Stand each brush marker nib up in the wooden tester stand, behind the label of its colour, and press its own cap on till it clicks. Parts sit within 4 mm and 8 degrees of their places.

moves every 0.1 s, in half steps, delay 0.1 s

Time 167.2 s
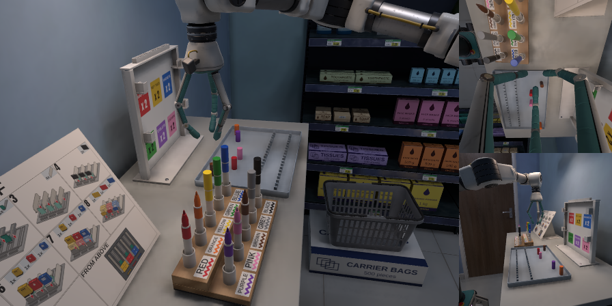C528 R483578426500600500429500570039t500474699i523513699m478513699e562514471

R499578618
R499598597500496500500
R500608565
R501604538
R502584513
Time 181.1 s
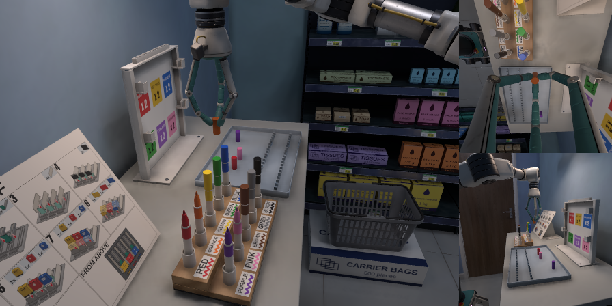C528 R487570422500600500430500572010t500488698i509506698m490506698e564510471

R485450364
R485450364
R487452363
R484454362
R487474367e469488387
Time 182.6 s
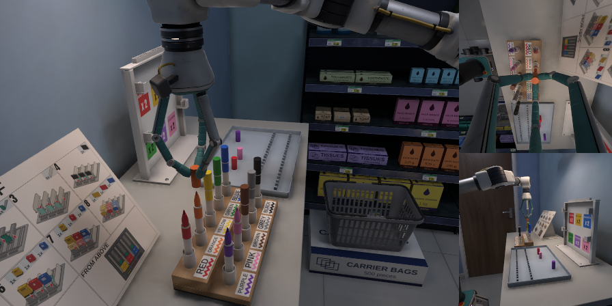C528 R481572371500600500430500572010t500488698i509506698m490506698e548509434

R501504497
R499512496
R499526496
R501540497
R502546499
R502546499
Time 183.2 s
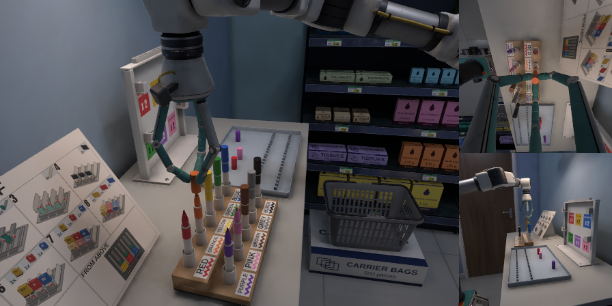C528 R480575371500600500430500571010t500488698i509506698m490506698e548511434

R503542498e497516502
R503536498e497516502
R502522499
hold
hold
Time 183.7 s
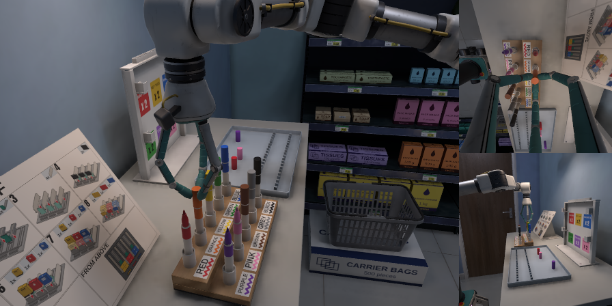C528 R481583371500600500430500571010t500488698i509506698m490506697e547514435

hold
hold
R503506498t500514495i484488493m516488493
R503502498t500505499i494496498m506496498
R503496498t500499500i501500500m499500500
R502486499t500499500i501501500m499501500
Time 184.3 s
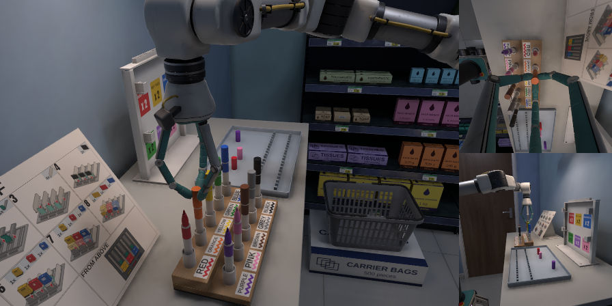C528 R480583371500600500430500571011t500487698i510505698m490506697e547514435

R502468499t500498500i501501500m499501500
R503450505t500498500i501501500m499501500
R510442529t500494500i506503500m495503500
R517448563t500491501i509505501m491505501
R524466599t500492501i509505501e527484585
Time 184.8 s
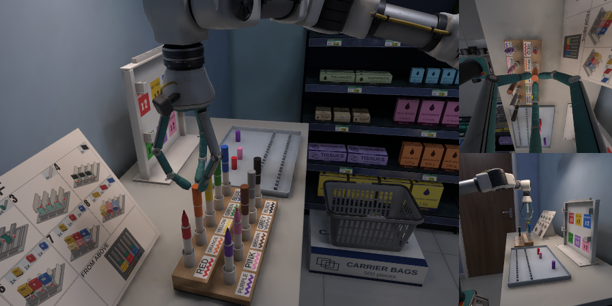C528 R481577373500600500430500571019t500483698i513507698m487508698e548512436

R530484622m494503501e536492606
R530496633500502500500t500498500i503502501e541496610
R532504637
R531506638
R532504637
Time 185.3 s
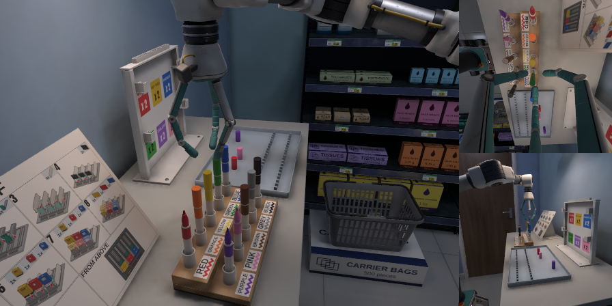C528 R486573396499600500431500572038t500474699i522513700m478512699e555509457

R532504637
R532504637e558512589
R532504637502502499500e562512584
R532504637e563512578
R532502637e565516574
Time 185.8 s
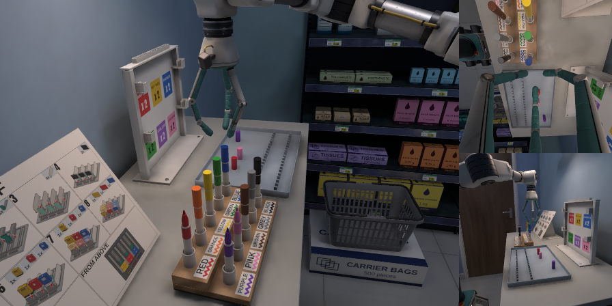C528 R491575424499600499431500572039t500474699i523513700m478513699e567512477

R532506637e564518568
R531510635e562518562
R531518635
R530536626
R528558616502502499500
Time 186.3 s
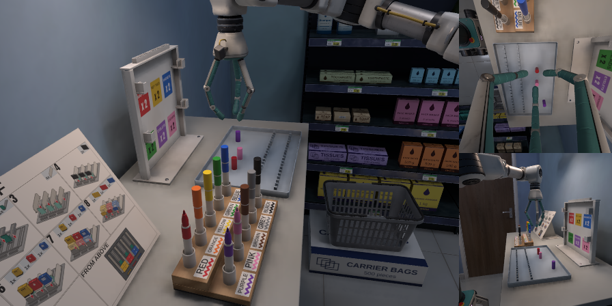C528 R497577452500600500431500573039t500474699i523513700m478513699e581515491

R523586593
R516606568e534550530
R509614539e517548518
R507608517
R503586505
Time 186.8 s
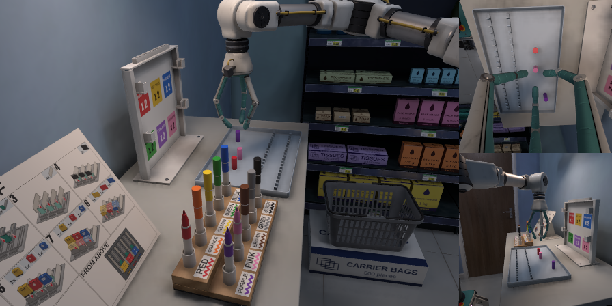C528 R501594471500600500432500573039t500474699i523513700m478513699e589524499

R503564501
R502536499
R502516496
hold
hold
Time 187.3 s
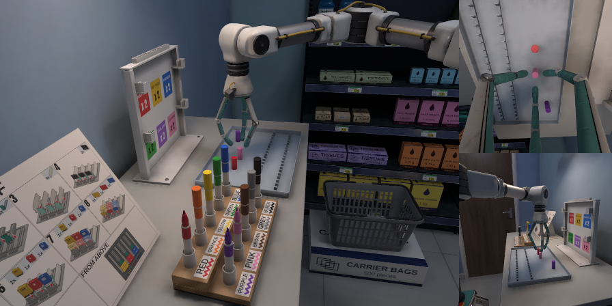C528 R502607472500600500432500573039t500474699i523513700m478513699e590529499

hold
R501518497t500502500i497498500m502499501
R501536497t500508500i492496500m506497501
R501542497t500511500i489494500m510495500
R501532497t500502500i496498499m504498499
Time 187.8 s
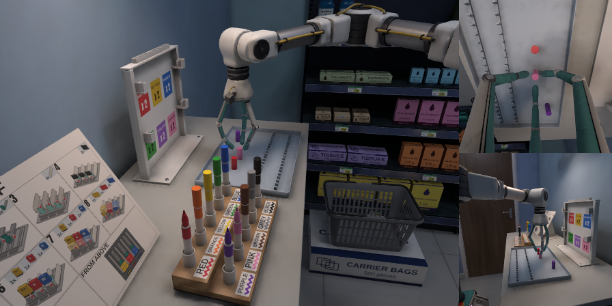C528 R502610472500600500432500573029t500479699i518510700m481511700e589530499

Rt500509498i488493496m513493496
Rt500504500i498499500m503498500
Rt500507498i492495498m507496498
Rt500512495i484490493m515491493
Rt500518492i476485488m523486488
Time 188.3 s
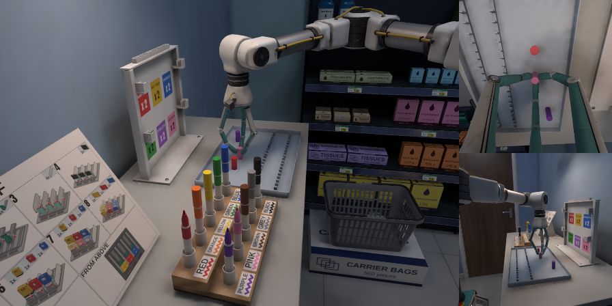C528 R502613472500600500432500573013t500486699i510506699m489507698e589532499

hold
R501486497
R501468497i477486489
R502440492e502474499
R502414484e497460495
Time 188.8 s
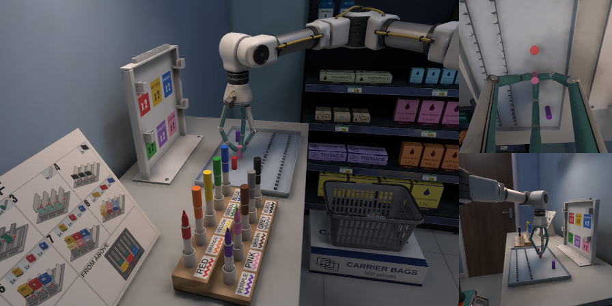C528 R501611472500600500432500573010t500487698i509506698m491506697e589532499

R500398464
R499398433
R498410406
R497424382
R498438372
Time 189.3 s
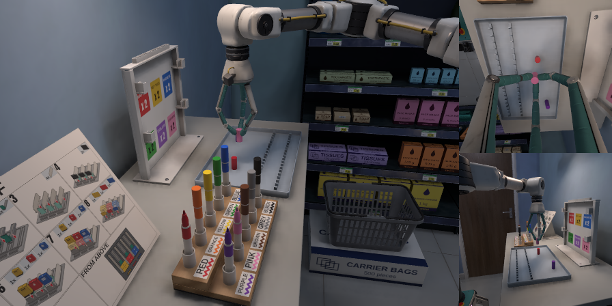C528 R501593461500600500432500573010t500487698i508506698m491506697e587524497

R498446365e449466455
R498448365
R498448365i477485488m522486490
R498448365
R498448365
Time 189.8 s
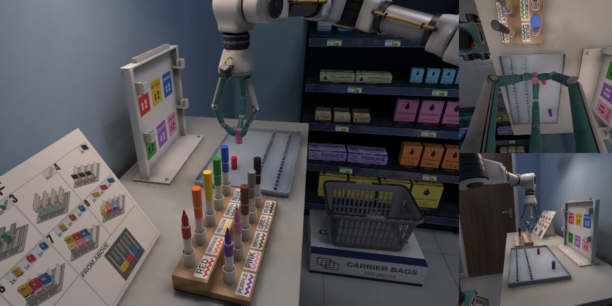C528 R500582435500600501432500573010t500487698i508506698m491506697e577517488

R499448364e450466435
R499448367e449462426
R499448367498500501500
R498448365
R498450365
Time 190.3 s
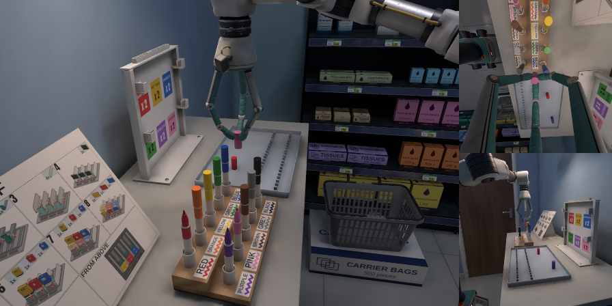C528 R500572408500600500432500573010t500487698i508506698m490506697e566509473

R498450365
R498450365e459466400
R499452364
R498474370
R499510379
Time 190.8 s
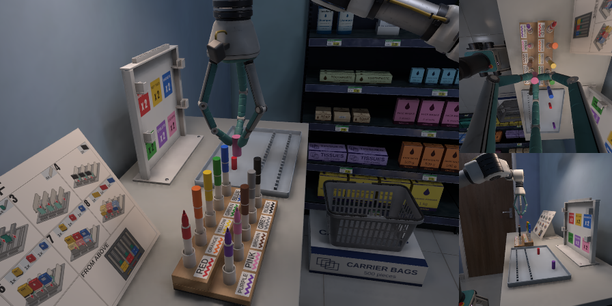C528 R499563381500600500432500573010t500487698i508506698m490506697e557502454

R500548405
R501574440t500517494i478484488
R502576470
R502560489
R502538496e495518503
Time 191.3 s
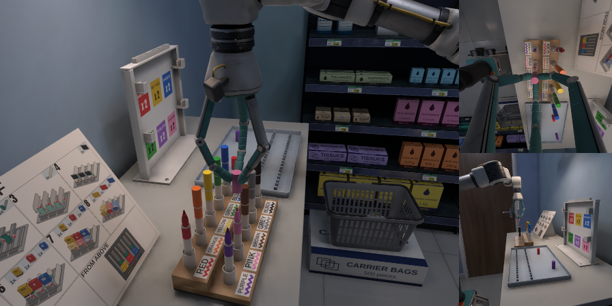C528 R498573366500600500432500573010t500487698i509505698m491506697e551506442

R501518497
R502506496500500500500
R503502498
hold
hold
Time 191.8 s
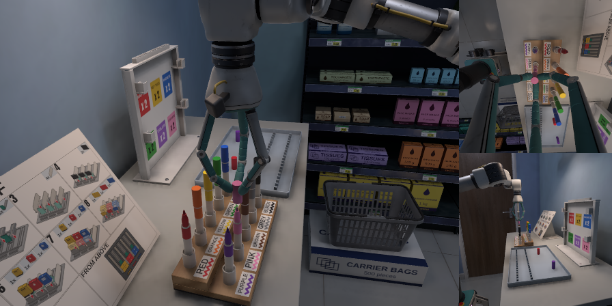C528 R498577366500600500432500573010t500487698i509505698m491506697e551508442

Ri477485488m521485490
hold
R501502497
R500508500
R500520500
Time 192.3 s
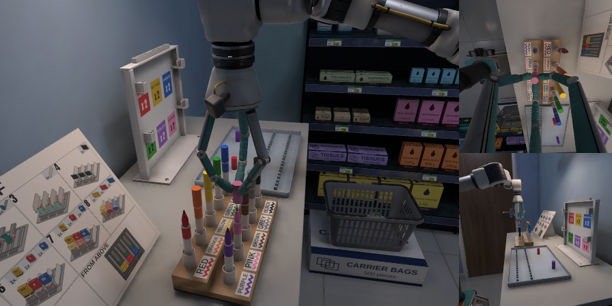C528 R498577366500600500432500573010t500486698i508505697m490505697e551508442

R500534500
R502544499
R501546497
R502542496
R503538498
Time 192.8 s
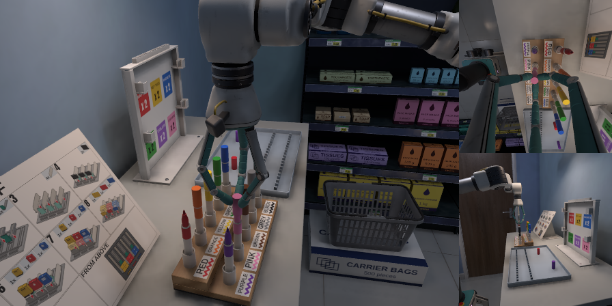C528 R498584367500600500432500573010t500486698i508505697m490505697e550512443

R503530498
hold
hold
hold
R502506499t500513496i484488492m517490493
R502502499t500504499i494496498m506496498
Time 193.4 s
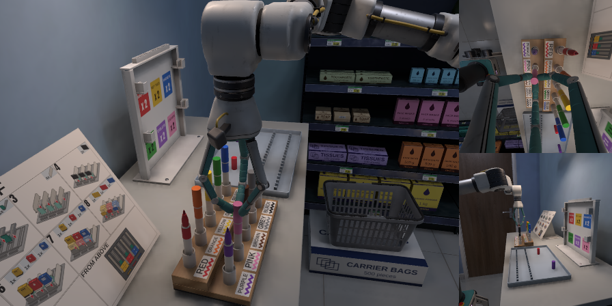C528 R498588367500600500432500573010t500486698i508505697m490505697e549514443

R501496497t500499500i501500500m499500500
R501486497t500499500i501501500m499501500
R503468498t500499500i501501500m499501500e504482499
R503450505t500498500i501501500m498501500e507470500
R503438529500498500500t500494500i507504500m494503500
R501438564500496500500t500491501i510506501m491505501
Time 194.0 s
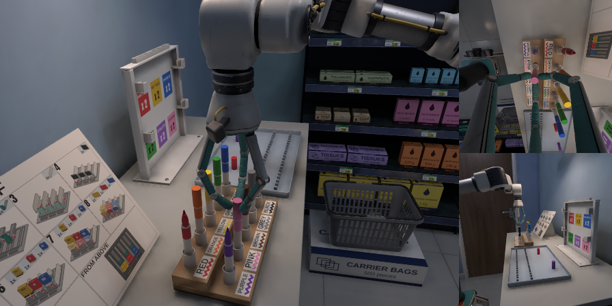C528 R498584367500600500432500573016t500483698i510507698m488507698e550512443

R501450600i510505501m492505501
R501462626500496500500i506503501
R501474640i503501501m498502501
R500478646500496500500m499501501e550504599
R500480646502496499500e553502592
